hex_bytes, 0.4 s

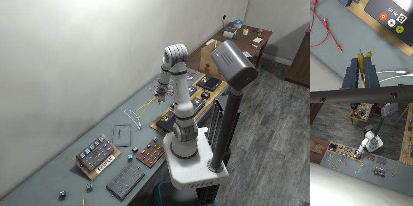R -2 1065 1188, -9 91 40, -1 40 -92, 9. Base. Camera 1279, -3 68 73, 100 4 0

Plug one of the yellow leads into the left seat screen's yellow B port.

8CA9D49946CC57297FFFF800800800
